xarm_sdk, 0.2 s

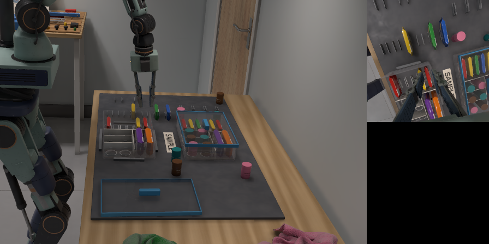R 424 -36 120, 9 0 -100, 100 2 9, 26. Base. Camera 298 -1783 822, 14 90 -41, 99 -12 8
arm.set_servo_cartesian([424.5, -36.4, 119.5, 175.0, -0.2, 91.0])
arm.set_gripper_position(158)
base.move(0.0, 0.0, 0.0)

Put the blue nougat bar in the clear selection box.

arm.set_servo_cartesian([455.4, -0.2, 119.6, 176.5, 0.1, 90.5])
base.move(-0.1, -0.2, 0.0)
